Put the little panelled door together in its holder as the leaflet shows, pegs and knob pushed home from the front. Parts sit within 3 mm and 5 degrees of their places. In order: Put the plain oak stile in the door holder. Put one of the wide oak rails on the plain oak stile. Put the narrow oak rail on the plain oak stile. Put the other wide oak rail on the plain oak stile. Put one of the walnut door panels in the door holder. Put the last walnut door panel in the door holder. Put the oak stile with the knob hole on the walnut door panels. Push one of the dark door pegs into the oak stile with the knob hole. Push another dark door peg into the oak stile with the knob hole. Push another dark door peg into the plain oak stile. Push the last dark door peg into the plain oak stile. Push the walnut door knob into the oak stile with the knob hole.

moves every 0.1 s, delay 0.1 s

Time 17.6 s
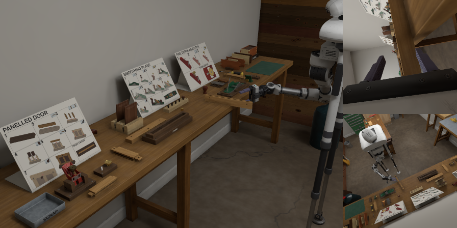C524 R609720809410523462514596525072e751707826

R487481502527499486500e476419551
R487483502526500487500e469436535
R486485503526500487500
R484487505527500486500
R483488505527501486500
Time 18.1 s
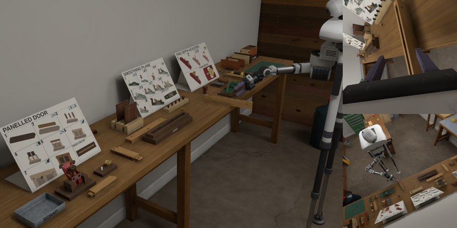C524 R602712809421559482533566568072e733673845

R481489504526501486500
R479491504526500486500
R477493504525500487500
R477494504522500489500
R480496502517500491500e454473492
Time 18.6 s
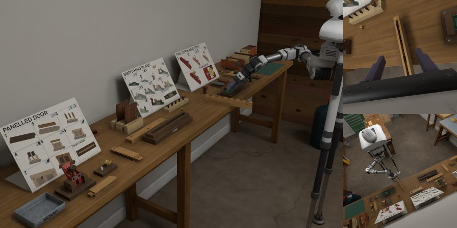C524 R590707811438577516544517588072e703652847

R483498501512500494500e466479492
R489500501507500497500e479489494
hold
hold
hold
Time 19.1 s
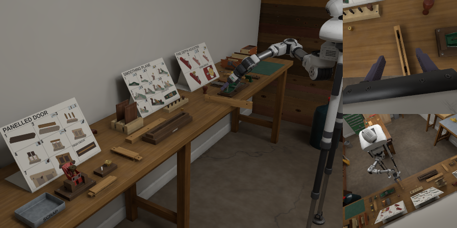C524 R584707812443577528544500590072e693646844

hold
hold
R500501499
hold
R500501499500500499500
R500500500
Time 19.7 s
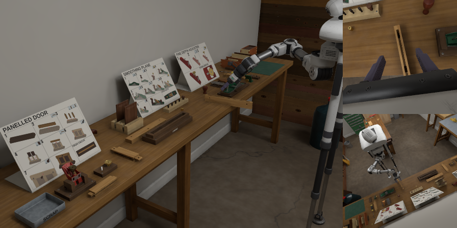C524 R584707812444578528544500590072e692646844

hold
R501503500500500501483
R504513499500499501500
R508524497
R510530497500499501500
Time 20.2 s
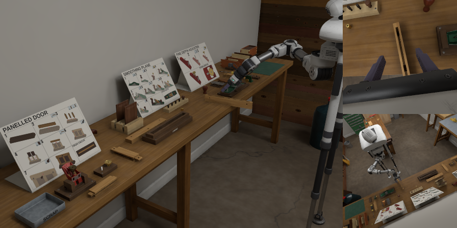C524 R586712811443577527543500590061e693649845

R511531497501498501500
R509527497
R506522497
R504519498
R504516499
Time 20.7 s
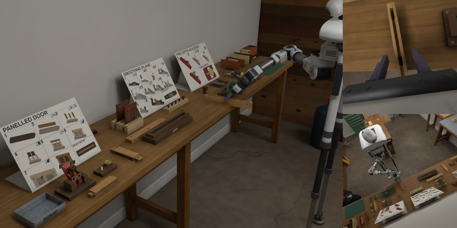C524 R590726810442577527542500591055e695659846

hold
R501502500
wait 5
R500499500
hold
hold
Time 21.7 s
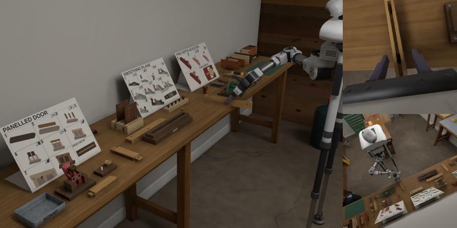C524 R591728810442577527542500591055e696660846

R500500500500500500460
R500500500500500500460
R500500500500500500460
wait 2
R500500500500500500460
R500500500500500500472
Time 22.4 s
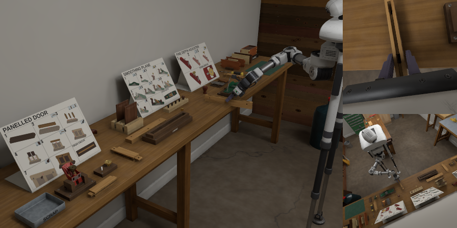C524 R591728810442577527542500591022e696660846

hold
hold
R500492499e500492500
R500481498e501484500
R500474492500498500500e500482499
R501473483500496500500e498484498
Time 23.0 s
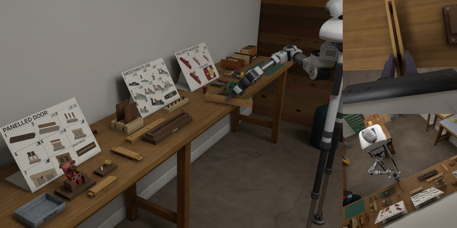C524 R591723809442577527542500591022e696655846

R501477470500490500500e497485498
R502482456500482500500e495487497
R502484446500475500500e496488498
R503485442499471500500e497488498
R504487441499468500500e494487496
